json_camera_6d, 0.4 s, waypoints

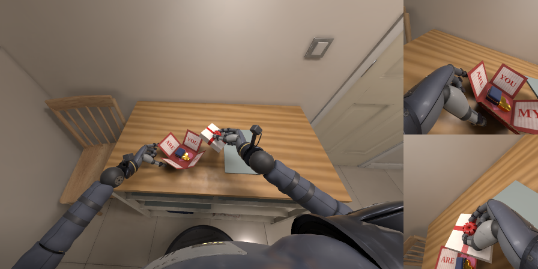R 70 -4 624, -86 -15 49, 50 -46 73, 18, tips 15 24 124, 15 70 125, 7 44 69, -10 41 61, -22 40 55. L -185 92 687, 78 15 61, 32 74 -59, 72, tips 15 12 123, 15 -106 124, 6 -44 74, -10 -40 66, -21 -39 60. Base. Head -12 52. Camera 636, 0 -62 -78
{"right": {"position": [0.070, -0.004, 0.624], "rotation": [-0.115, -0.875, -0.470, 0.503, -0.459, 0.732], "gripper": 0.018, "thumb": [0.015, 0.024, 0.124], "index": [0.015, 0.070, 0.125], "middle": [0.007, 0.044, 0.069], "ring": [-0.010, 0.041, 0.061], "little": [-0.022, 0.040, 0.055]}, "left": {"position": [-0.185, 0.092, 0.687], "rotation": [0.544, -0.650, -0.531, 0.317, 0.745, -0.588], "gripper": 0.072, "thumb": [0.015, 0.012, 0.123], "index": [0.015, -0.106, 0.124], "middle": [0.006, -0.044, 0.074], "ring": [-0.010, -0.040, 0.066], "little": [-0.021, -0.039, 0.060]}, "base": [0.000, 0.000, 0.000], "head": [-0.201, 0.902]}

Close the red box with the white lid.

{"right": {"position": [0.020, 0.001, 0.639], "rotation": [-0.061, -0.888, -0.456, 0.518, -0.418, 0.746], "gripper": 0.014, "thumb": [0.015, 0.027, 0.124], "index": [0.015, 0.067, 0.125], "middle": [0.007, 0.044, 0.069], "ring": [-0.010, 0.041, 0.061], "little": [-0.021, 0.040, 0.055]}, "left": {"position": [-0.185, 0.092, 0.687], "rotation": [0.544, -0.650, -0.531, 0.317, 0.745, -0.588], "gripper": 0.072, "thumb": [0.015, 0.011, 0.123], "index": [0.015, -0.106, 0.124], "middle": [0.006, -0.044, 0.074], "ring": [-0.010, -0.040, 0.067], "little": [-0.021, -0.039, 0.060]}, "base": [0.000, 0.000, 0.000], "head": [-0.200, 0.902]}
